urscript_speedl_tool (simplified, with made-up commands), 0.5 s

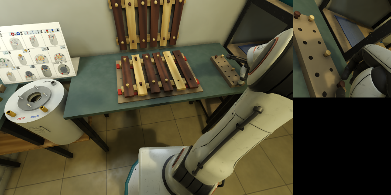R 565 575 530, 13 99 -5, 70 -6 72, 11, tips 24 44 155, 25 90 157, 9 62 105, -14 57 94, -30 56 85. Camera 604, 0 81 58, 100 0 0

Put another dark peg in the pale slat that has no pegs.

speedl(in_tool([0.003, -0.002, 0.001, 0.00, 0.00, 0.00]), a=5)
rq_move(236)
set_thumb([0.000, 0.000, 0.000])
set_index([0.000, 0.000, 0.000])
set_middle([0.000, 0.000, 0.000])
set_ring([0.000, 0.000, 0.000])
set_little([0.000, 0.000, 0.000])
